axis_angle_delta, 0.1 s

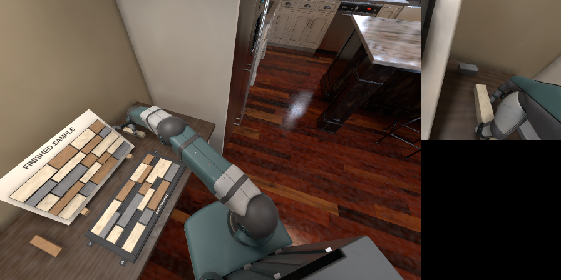R 748 382 847, -4 19 -98, 98 22 0, 32, tips 16 14 124, 15 79 125, 6 43 74. Base. Camera 10 149 1573, 57 -20 -80, -33 -94 0

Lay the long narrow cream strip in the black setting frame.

position: 0.0 0.1 0.0; rotation: -0.55 -0.18 0.81 9.8; gripper: 3.2; thumb: -0.1 -0.1 0.0; index: 0.0 0.0 0.0; middle: 0.0 0.0 0.0
